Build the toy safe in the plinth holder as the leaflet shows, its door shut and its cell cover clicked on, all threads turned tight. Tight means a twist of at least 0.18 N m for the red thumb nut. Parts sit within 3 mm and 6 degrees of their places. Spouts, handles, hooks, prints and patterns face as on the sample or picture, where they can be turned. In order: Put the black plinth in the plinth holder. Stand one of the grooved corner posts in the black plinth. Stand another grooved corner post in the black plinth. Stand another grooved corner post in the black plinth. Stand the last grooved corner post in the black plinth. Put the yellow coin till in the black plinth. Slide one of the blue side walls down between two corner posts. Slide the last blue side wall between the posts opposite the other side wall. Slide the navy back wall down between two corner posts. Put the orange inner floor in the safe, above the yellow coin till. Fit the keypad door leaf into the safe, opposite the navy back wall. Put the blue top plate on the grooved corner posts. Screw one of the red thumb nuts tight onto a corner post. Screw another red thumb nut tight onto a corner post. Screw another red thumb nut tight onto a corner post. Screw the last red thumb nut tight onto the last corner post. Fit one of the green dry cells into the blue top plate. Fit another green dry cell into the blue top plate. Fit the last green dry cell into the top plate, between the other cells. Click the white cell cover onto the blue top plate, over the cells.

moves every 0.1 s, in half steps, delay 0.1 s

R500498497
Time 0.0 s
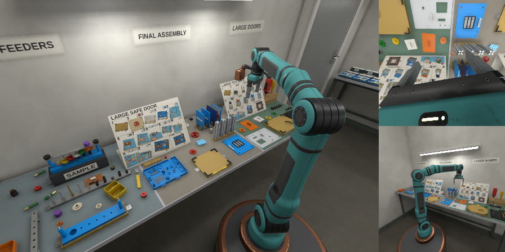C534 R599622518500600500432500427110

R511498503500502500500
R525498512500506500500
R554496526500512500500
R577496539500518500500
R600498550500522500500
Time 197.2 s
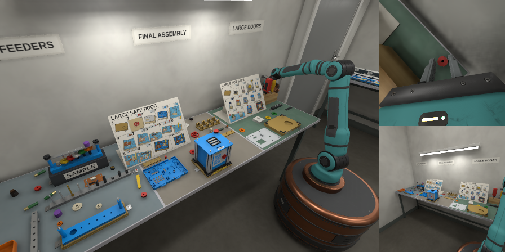C534 R669688663448586498498500600031

hold
hold
R501498499
R501498499500500500469
hold
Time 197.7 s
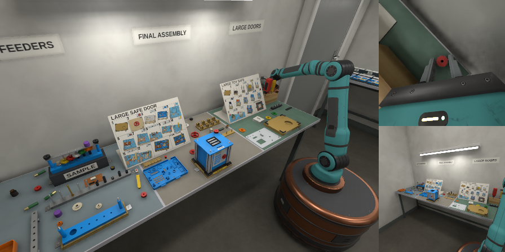C534 R669690663448586499498500600024

hold
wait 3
R499478499
R500458497
R500428497
R501406496
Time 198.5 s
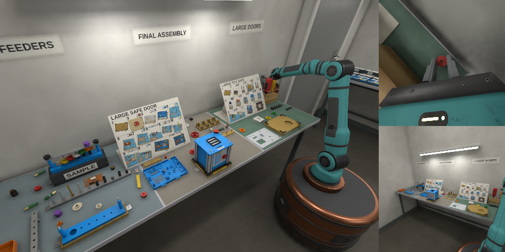C534 R669684663448586498498500600024

R503382494
R507368490
R513360485
R519358479
R526362469
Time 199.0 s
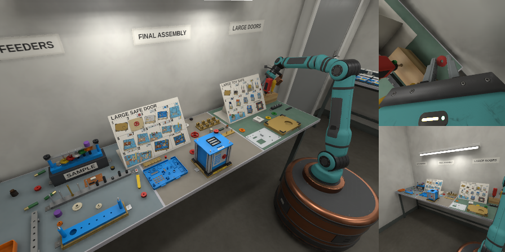C534 R671658661449586499498500600024

R536366459
R549380444
R563396430
R577428413
R587456403
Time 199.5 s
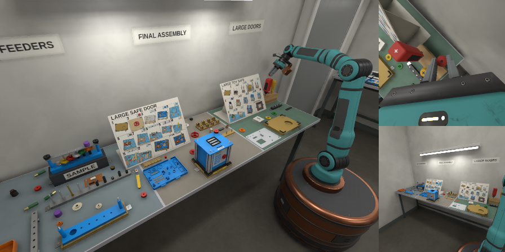C534 R682634649448586499498500600024

R594478396
R596490395
R596496392
R596498392
R596500392
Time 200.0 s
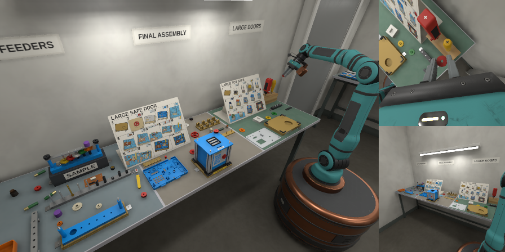C534 R701631630448585499498500600024

R599500392
R599502392
R597504393
R597506393
R597510393
